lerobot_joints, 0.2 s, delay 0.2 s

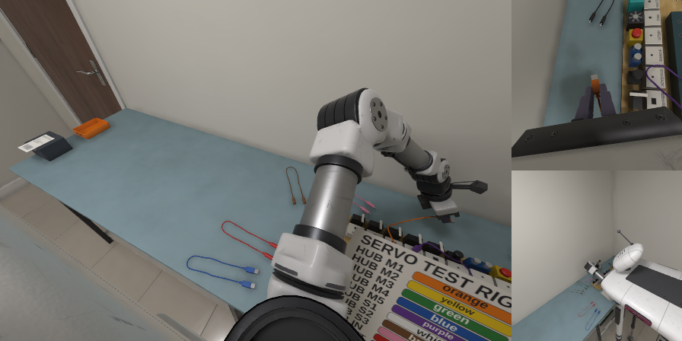R joints -8 115 133 84 15 23 51, 810 -344 97, 14 -61 -78, -96 -26 4, 13. Torso joints 670. Base. Camera 243 36 644, 63 31 -71, 44 -90 0
{"j1.pos": -8.1, "j2.pos": 115.3, "j3.pos": 133.4, "j4.pos": 84.2, "j5.pos": 15.4, "j6.pos": 23.4, "j7.pos": 51.0, "grip.pos": 12, "t1.pos": 669.9, "forward.pos": 0.0, "left.pos": 0.0, "turn_left.pos": 0.0}

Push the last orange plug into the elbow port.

{"j1.pos": -3.1, "j2.pos": 125.0, "j3.pos": 135.6, "j4.pos": 86.3, "j5.pos": 40.8, "j6.pos": 34.8, "j7.pos": 0.3, "grip.pos": 6, "t1.pos": 670.4, "forward.pos": -0.1, "left.pos": -0.1, "turn_left.pos": 0.0}
